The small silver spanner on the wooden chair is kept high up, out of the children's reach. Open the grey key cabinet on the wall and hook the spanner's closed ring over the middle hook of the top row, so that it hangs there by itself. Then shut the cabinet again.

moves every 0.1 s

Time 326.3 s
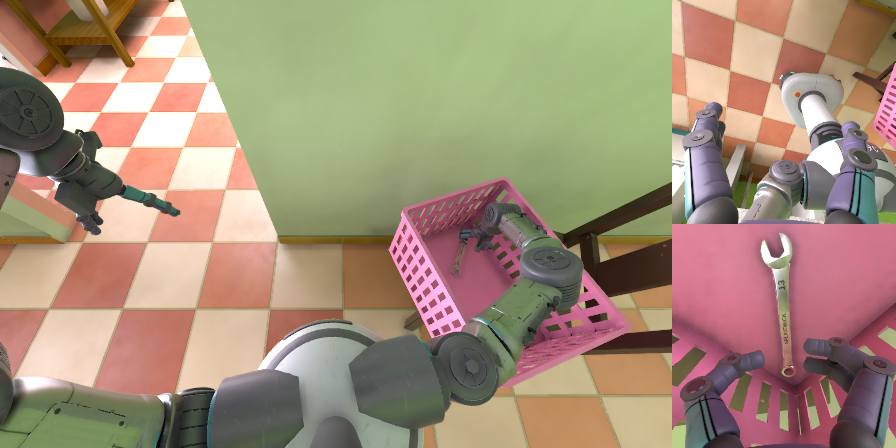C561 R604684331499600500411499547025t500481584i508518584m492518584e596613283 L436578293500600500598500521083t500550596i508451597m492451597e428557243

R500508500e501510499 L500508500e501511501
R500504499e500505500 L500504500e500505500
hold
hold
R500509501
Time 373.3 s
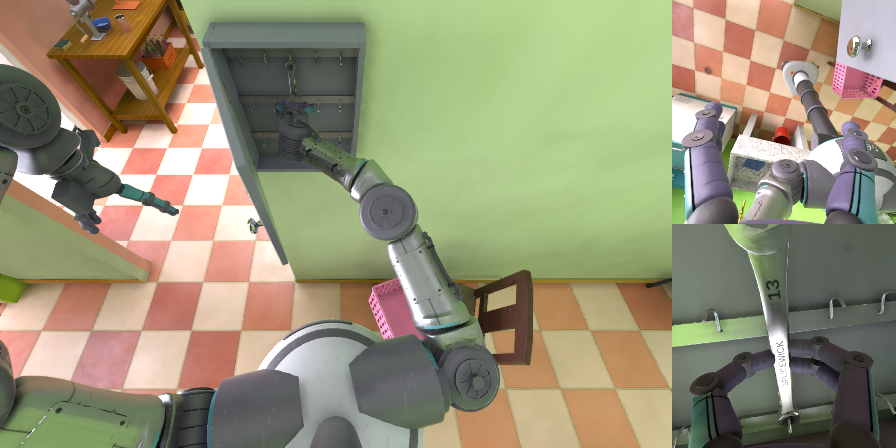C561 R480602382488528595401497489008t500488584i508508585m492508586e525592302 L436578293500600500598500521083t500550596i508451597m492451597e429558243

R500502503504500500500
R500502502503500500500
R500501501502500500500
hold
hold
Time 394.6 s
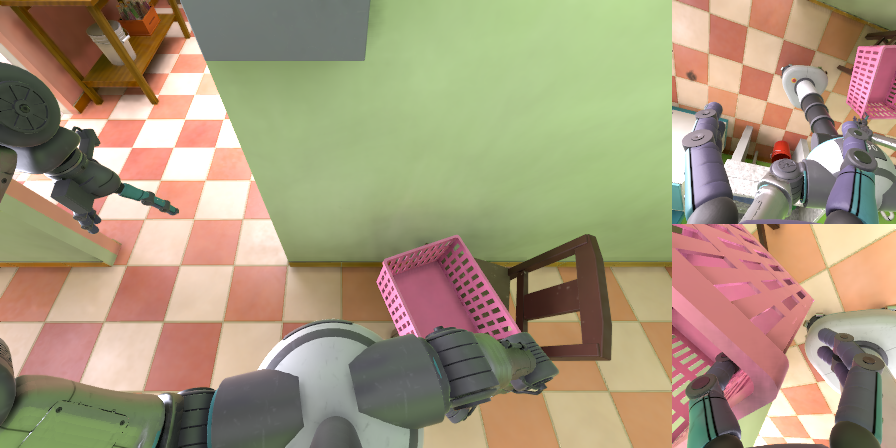C561 R580736242519595523461529413052t500467597i508530597m492530597e594647252 L436578293500600500598500521083t500550596i508451597m492451597e429558243

R500510500t500502500i500497500m500497500
R500505500t500514499i500484498m500484498
R500502500t500498500i500499500m500499500
Rt500500499
Rt500500499i500504500m500504500
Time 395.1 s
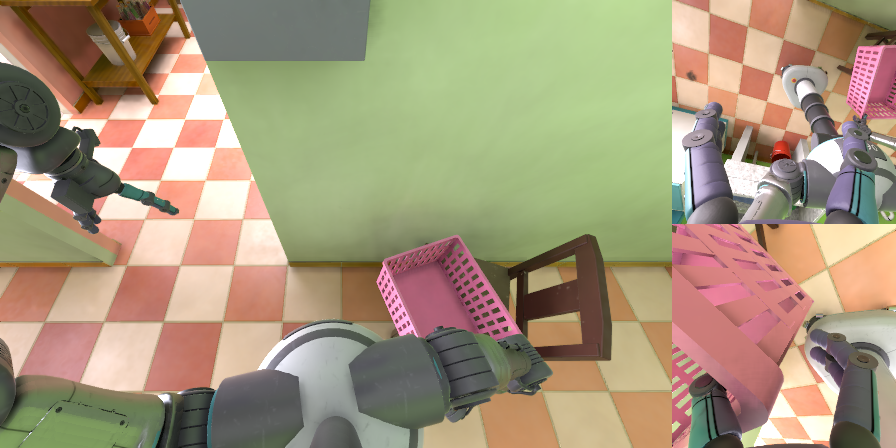C561 R580738242519595523461529413044t500471596i508526597m492526597e592649252 L436578293500600500598500521083t500550596i508451597m492451597e429558243

Rt500502500i500497500m500497500
Rt500505500
Rt500505500i500495500m500495500
Rt500505500i500495500m500495500
Rt500505500i500495500m500495500
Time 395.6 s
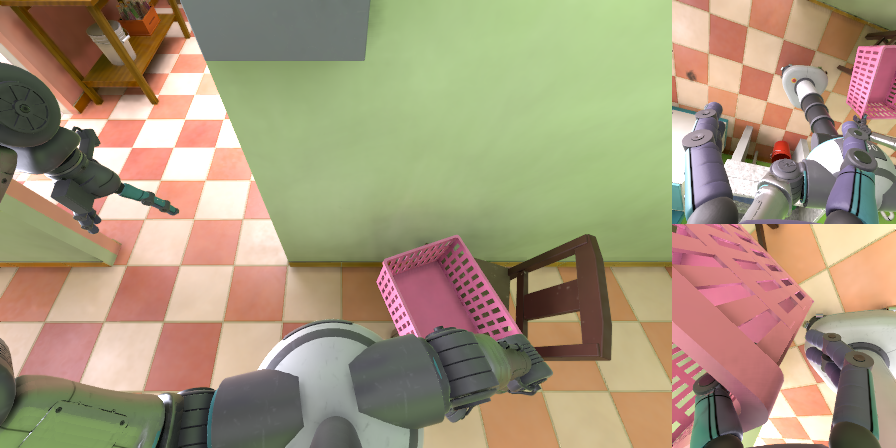C561 R580738242519595523461529413032t500477596i508520597m492520597e592649252 L436578293500600500598500521083t500550596i508451597m492451597e429558243

Rt500505500i500495500m500495500
Rt500505500i500495500m500495500
Rt500505500i500495500m500495500
Rt500505500i500495500m500495500
Rt500505500i500495500m500495500
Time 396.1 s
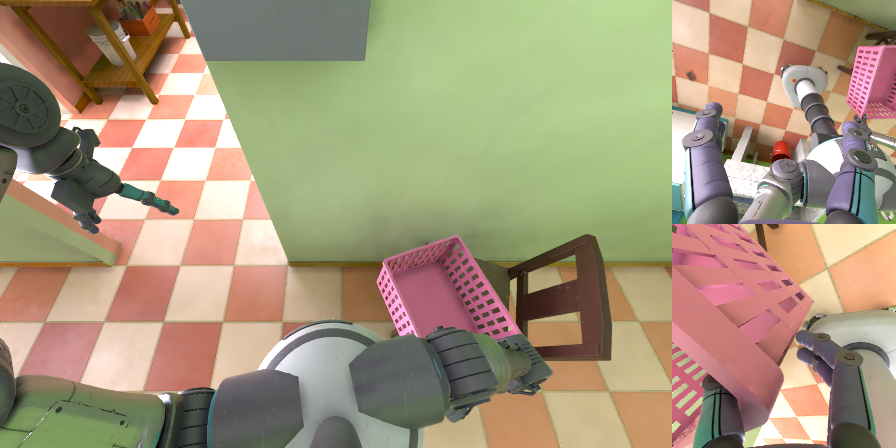C561 R580738242519595523461529413018t500484596i508513597m492514597e592649252 L436578293500600500598500521083t500550596i508451597m492451597e429558243

Rt500505500i500495500m500495500
Rt500501500i500495500m500495500
Rt500499500i500495500m500495500
Ri500495500m500495500
Ri500495500m500495500
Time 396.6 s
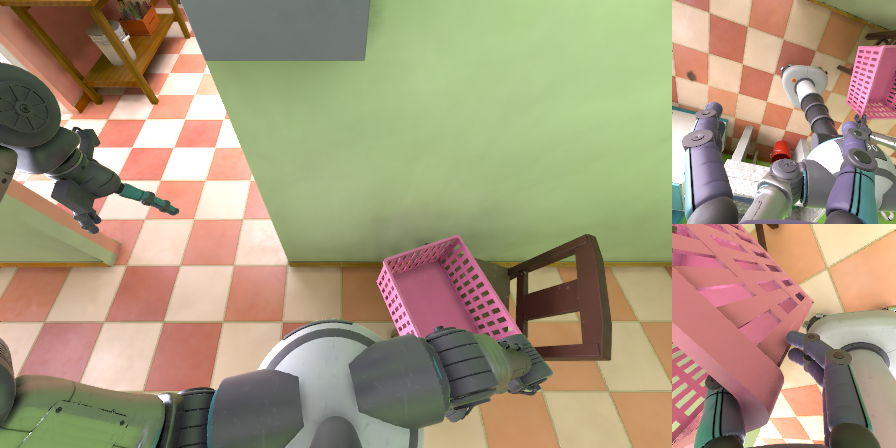C561 R580738242519595523461529413010t500486596i508507597m492507597e592649252 L436578293500600500598500521083t500550596i508451597m492451597e429558243

Ri500495500m500495500
Rt500508498i500495498m500494498
Rt500523488i500485491m500484491
Rt500532475i500477482m500475481
Rt500529474i500476479m500472476
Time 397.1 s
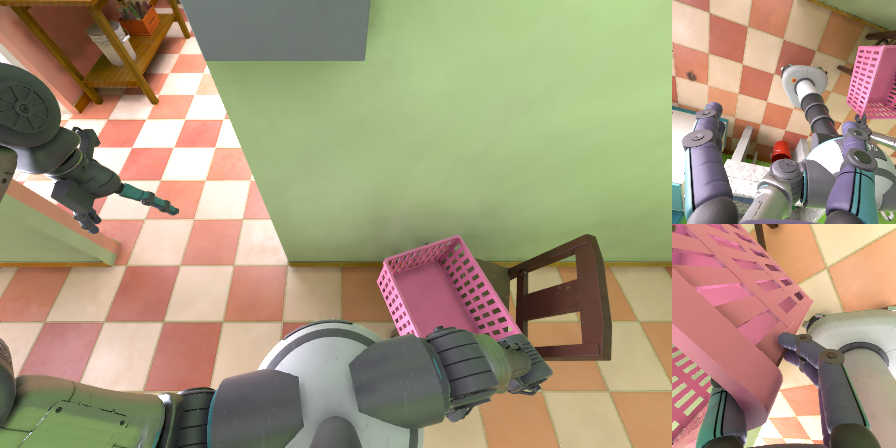C561 R580738242519596523461529413000t500493594i508501595m492504597e592649252 L436578293500600500598500521083t500550596i508451597m492451597e429558243

Ri500474479m500471475
Ri500474478
Rm500471475
Rt500527476
hold
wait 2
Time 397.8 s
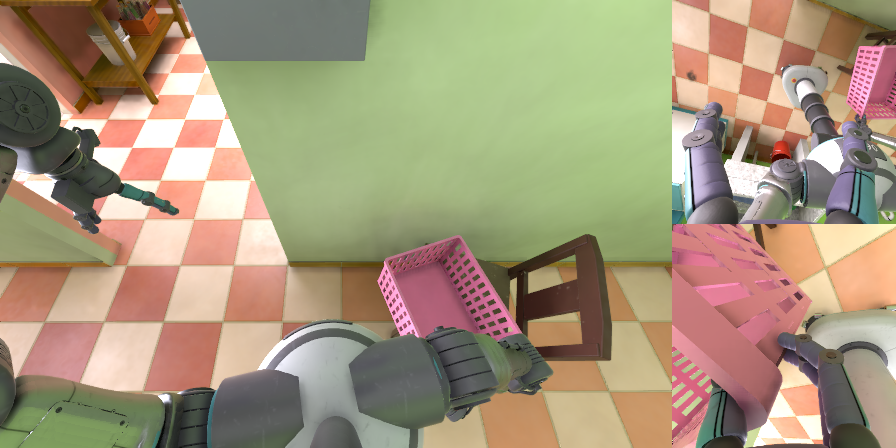C561 R580738242518596522460528413000t500493594i508501595m492504596e592649252 L436578293500600500598500521083t500550596i508451597m492451597e429558243

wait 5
Rm500471474
hold
hold
hold
R500499500502500499500
R500498500504500499500
R500497500505499499500
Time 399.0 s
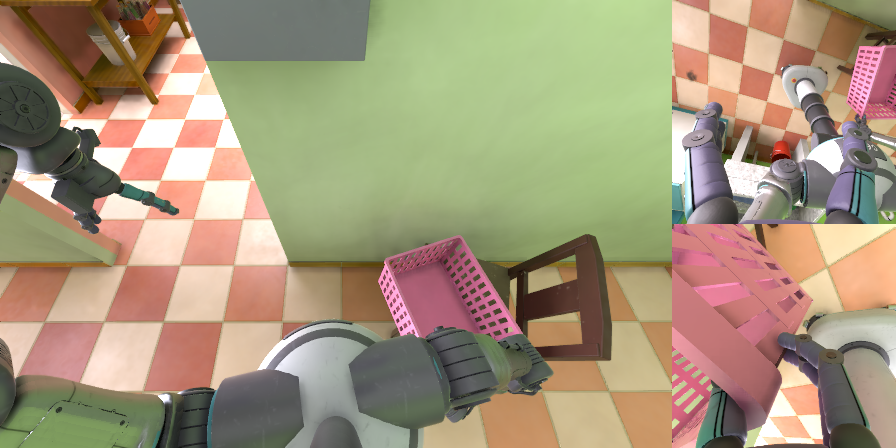C561 R580738242518595524460530413000t500493594i508501595m492504596e592649251 L436578293500600500598500521083t500550596i508451597m492451597e429558243

R500497499505500499500
R500496499506500499500
R500496500507500499500t500527477m500470473
R500496500507500499500
R500495500507500499500
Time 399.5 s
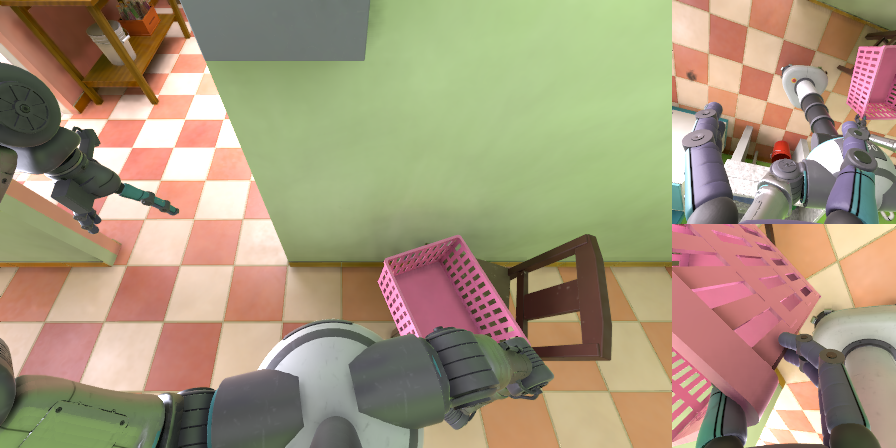C561 R580737242518593531460536416000t500493594i508502595m492504597e592649250 L436578293500600500598500521083t500550596i508451597m492451597e428558243

R500493500507500498500
R500490500507500498500
R500486499507500498500
R499484499506500498500i500473477m500470472
R499484500505500499500
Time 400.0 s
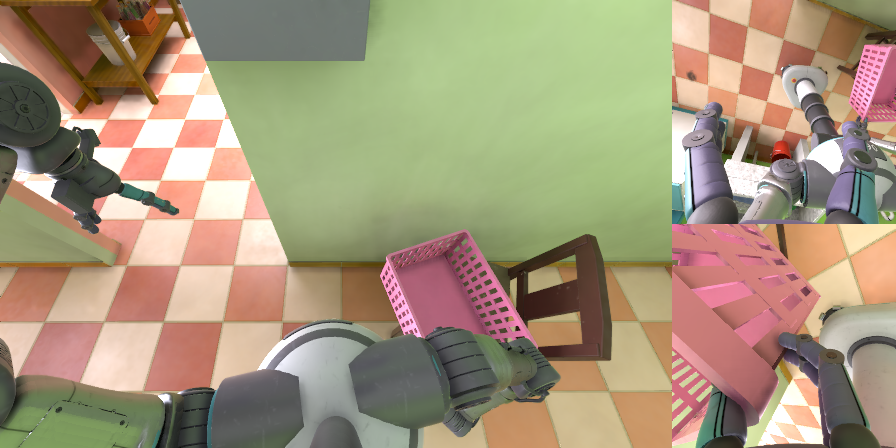C561 R580731242520591537461542418000t500493594i508502595m492504597e594647249 L436578293500600500598500521083t500550596i508451597m492451597e428558243

R500486500
R500488500
R500491500e504495497
R500494500e502497496
R500497500e500500497
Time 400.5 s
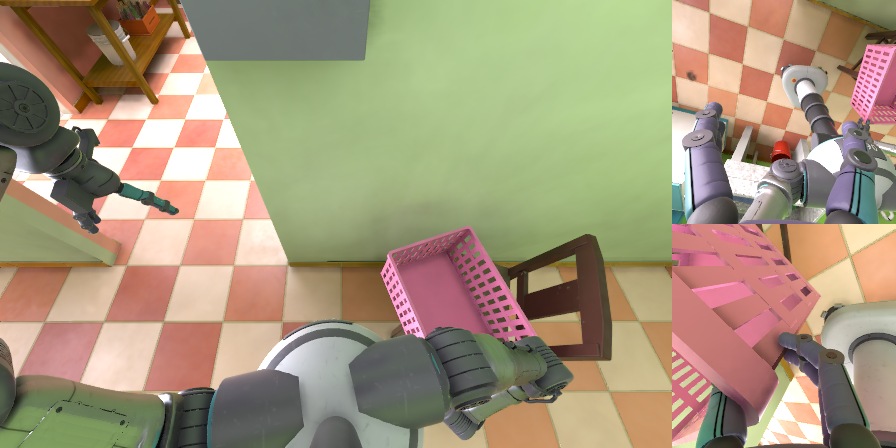C561 R580726242519591538461542418000t500493594i508502595m492504597e596643250 L436577293500600500598500521083t500550596i508451597m492451597e429558243

Re499501498
hold
Rt500527478i500473476m500469471
R498499502503498499500
R496499503503497499500
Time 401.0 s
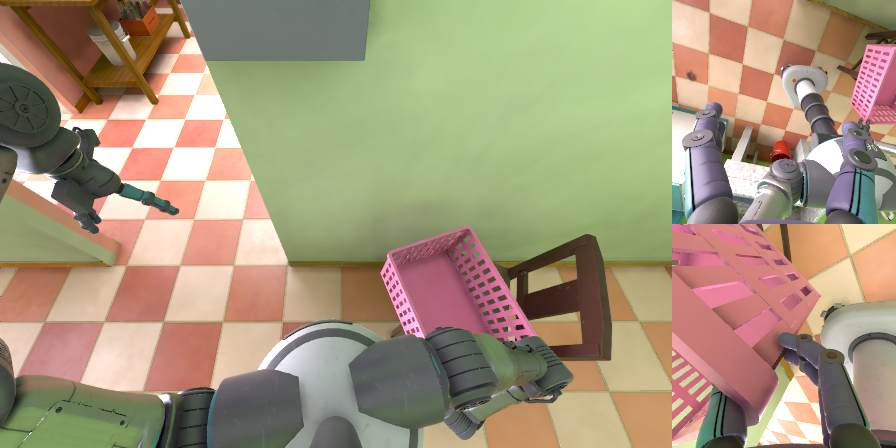C561 R580726242519591538462542418000t500493594i508502595m492504597e596643250 L436578293500600500598500521083t500550596i508451597m492451597e428558243

R495499504503495498500t500529473i500474479m500472477
R494499505503494498500
R493499506504493499500
R492498507504492499500
R491498508504491498500
